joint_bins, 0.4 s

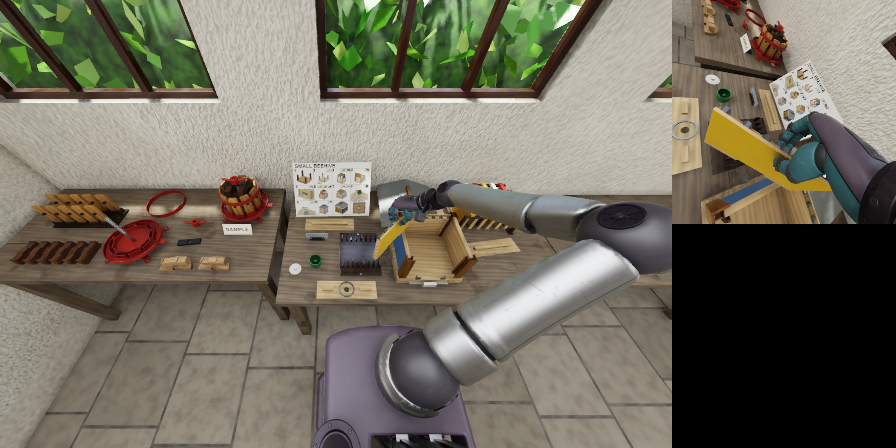R joints 62 53 56 101 -13 30 -62, 540 -79 1107, 0 0 -100, 68 73 0, 11, tips 15 35 124, 24 61 125, 6 61 125, -10 42 56, -22 41 51. Torso joints 882. Base. Head 0 52. Camera 18 152 1760, 61 0 -79, 0 -100 0

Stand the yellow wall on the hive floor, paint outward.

156 113 119 141 140 107 145 0 128 128 128 128 128 128 128 128 128 128 128 128 128 128 128 128 128 128 128 128 128
